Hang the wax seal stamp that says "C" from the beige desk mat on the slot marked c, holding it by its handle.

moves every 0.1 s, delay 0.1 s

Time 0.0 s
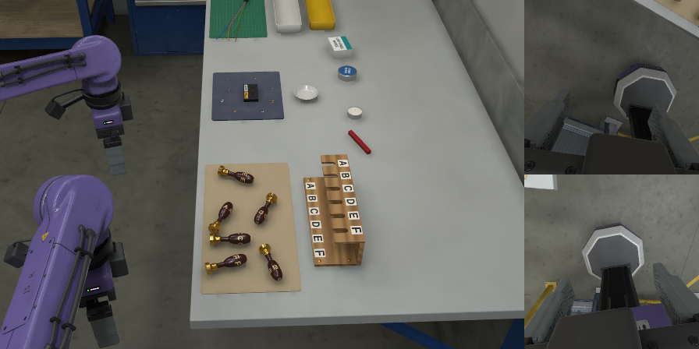C543 R443691384500600500529500404094e436644301 L429701483500600500529500404094e377630418

hold
B501500495
B505500481
L501500499 B509500462
B513499446
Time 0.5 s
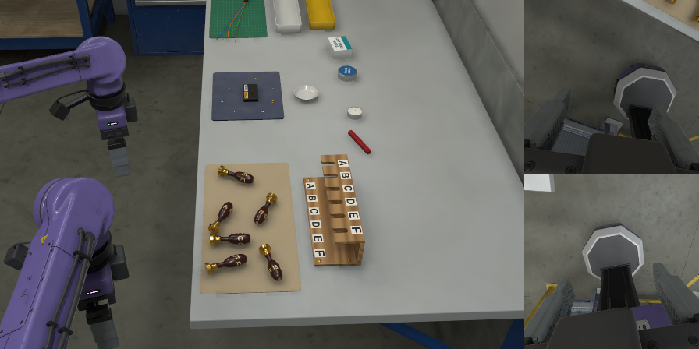C543 R445690380500600500524500403094e435644297 L436701480500600500524500403094e381630418

R503501498 B515499436
L502500498 B515499434
B514499440
R498499500 B512499452
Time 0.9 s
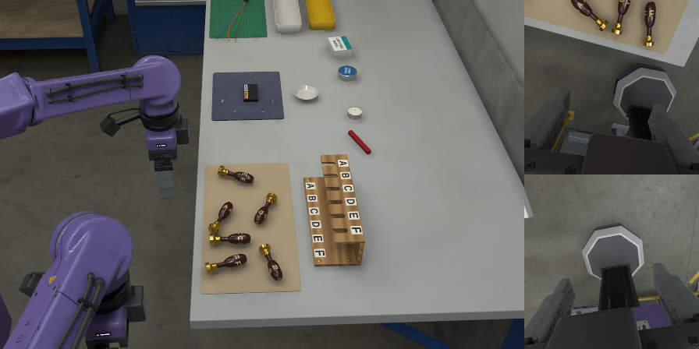C543 R453691364500600500506500400094e426644285 L462701463500600500506500400094e396630413

B508500468
L499500502
hold
R498499502 L497499503
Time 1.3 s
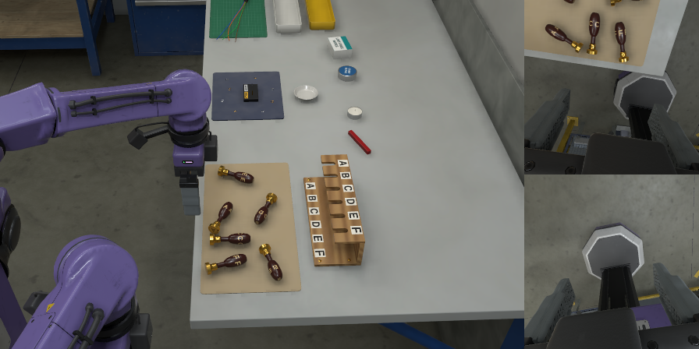C543 R454691359500600500500500400094e423644281 L469701458500600500500500400094e401630411

hold
hold
L501500499
hold
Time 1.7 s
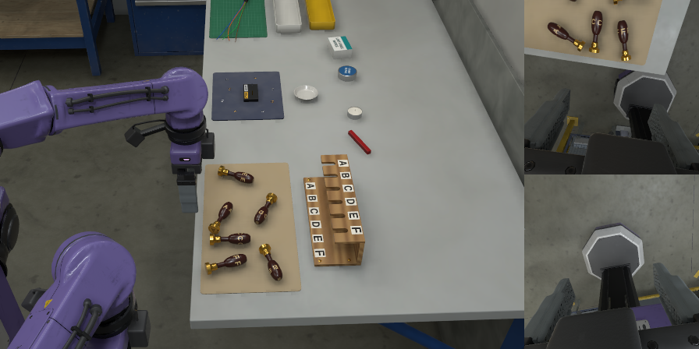C543 R454691360500600500500500400094e424644282 L468701458500600500500500400094e400630411

hold
L500500501
L504503502500500501500
L510508504500500502500
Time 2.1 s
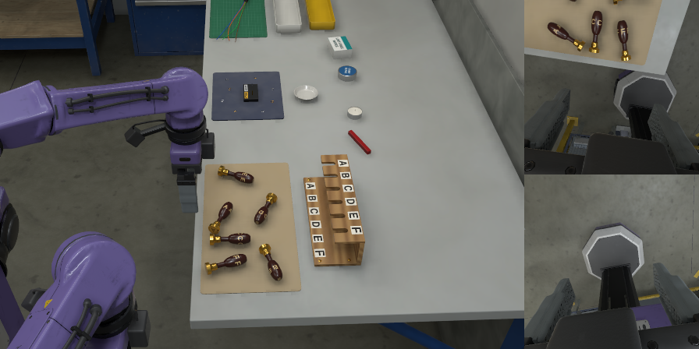C543 R454690360500600500500500400094e424644282 L468701458500600500500500400094e401630412

L521516508500500505500
L530523512500499507484
L538530516500499509500
L540535517499499510475
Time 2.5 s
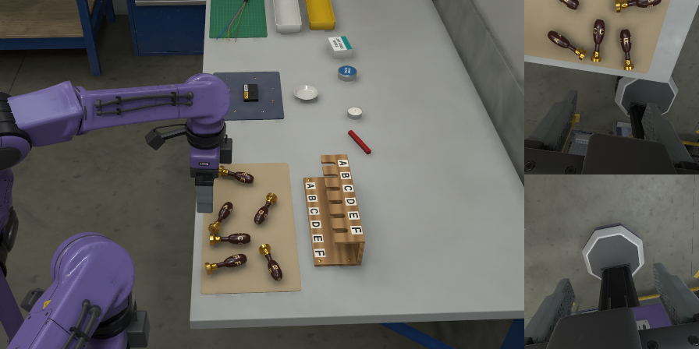C543 R454690360500600500500500400094e424644282 L477708462492600500501500400078e413633418

L540539518499499512500
L538541517500499513493
L533544516500499515500
L527545515500499517500
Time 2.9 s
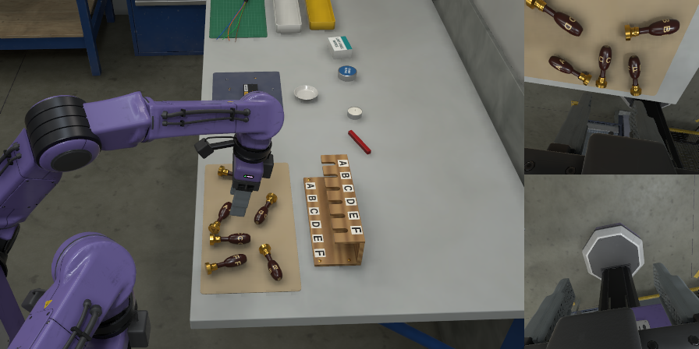C543 R454690360500600500500500400094e423644282 L491722468476597499502499400046e433646430

L516543512500499518500
L506538509500499516500
L498528504500499512500
L495518501500499508500
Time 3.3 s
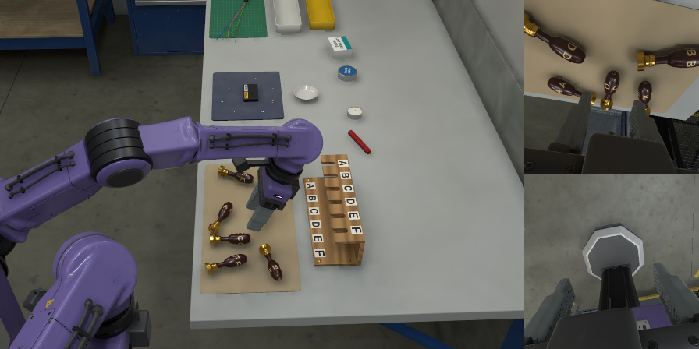C543 R454691360500600500500500400094e424644282 L495736471457590498504500400046e445663438

L496508500500500505500
Le503506498
hold
hold
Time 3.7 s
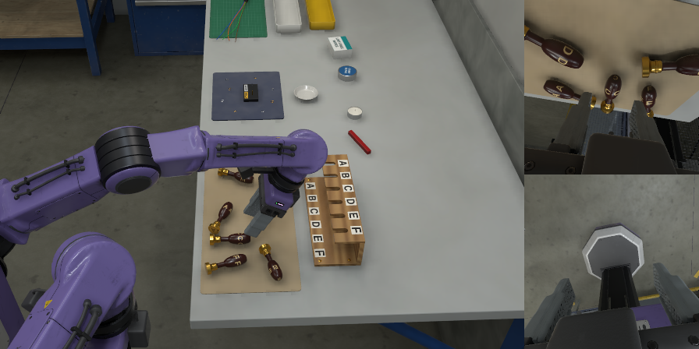C543 R454690360500600500500500400094e424643282 L494738471453588498504500400046e447666439

hold
L496506499
L492513499
L488521499
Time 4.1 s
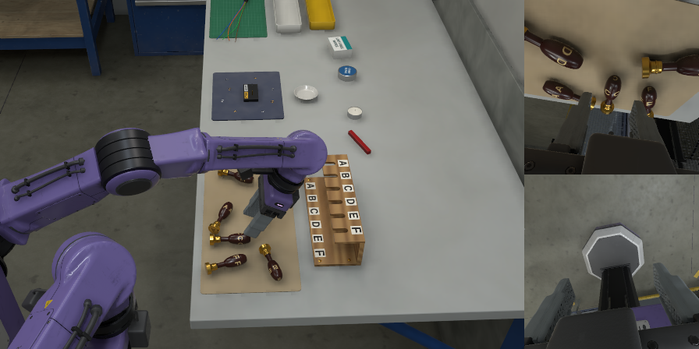C543 R454690360500600500500500400094e424643282 L493740471453588498504500400046e447665438

L487524499501500499500
L488522499
L490518499
L493512499
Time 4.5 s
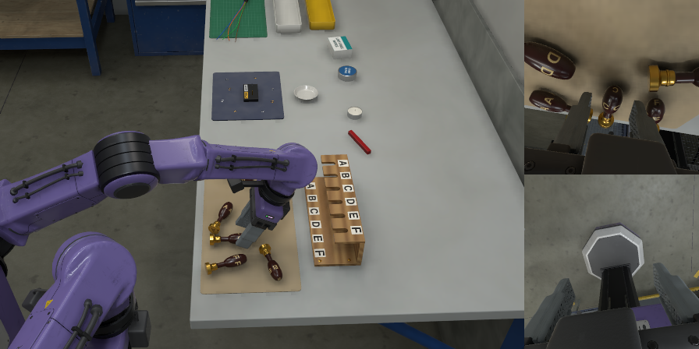C543 R454690360500600500500500400094e424643282 L489747471453588499504500400046e447665435

L496508500
L498504500
hold
hold
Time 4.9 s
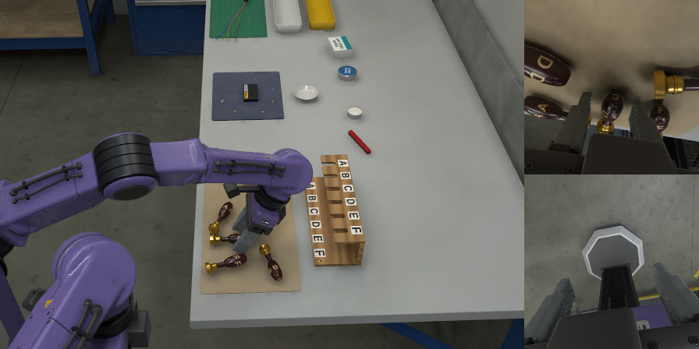C543 R454690360500600500500500400094e424643282 L488750471453589499504501400046e447665435

L500500500500500500460
L500500500500500500460
L500500500500500500471
hold
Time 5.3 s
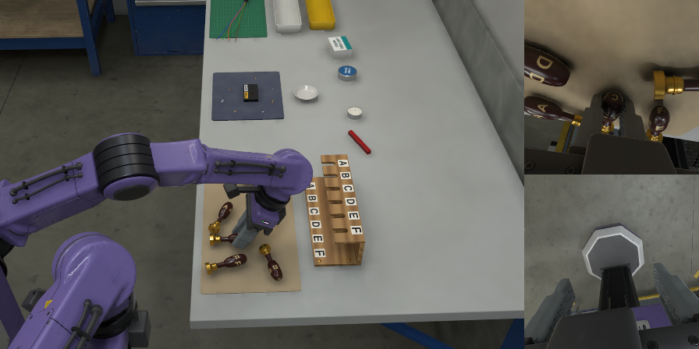C543 R454690360500600500500500400094e424643282 L488750471453588499504501400023e447665435

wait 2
L500494500
L501486501499500499500
L503472503499501496500
L507461505498502491500
L511457509496505481500e477465499
